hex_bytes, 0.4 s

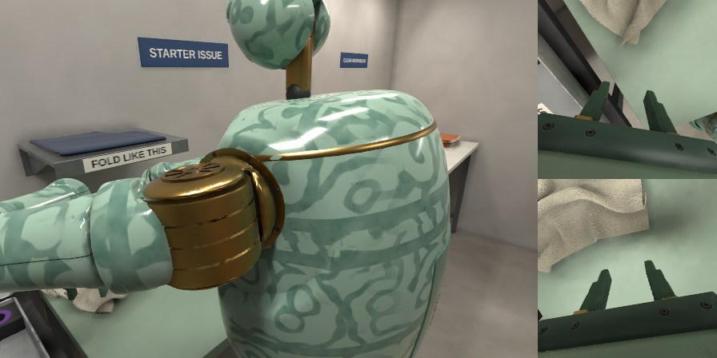R -283 466 761, -4 100 3, 58 0 82, 50. L -386 438 554, 0 100 3, 99 0 13, 51. Base. Camera 554, 0 32 95, 100 1 0

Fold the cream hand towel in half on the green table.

89D8428EB7F57D18498BA8F079A8F87F07E6AFB94D800800800
